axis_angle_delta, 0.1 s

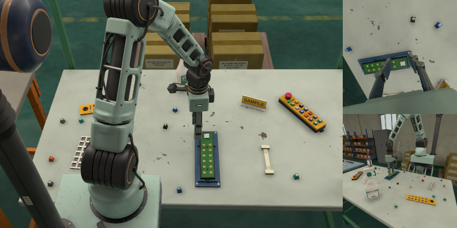R 383 -209 81, -1 0 -100, 100 8 -1, 57. Base. Camera -488 -180 1085, 68 4 -73, 3 -100 -3

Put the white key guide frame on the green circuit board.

position: -0.7 5.5 0.3; rotation: 0.04 0.12 0.99 10.8; gripper: 6.1
base: 0.0 0.0 0.0
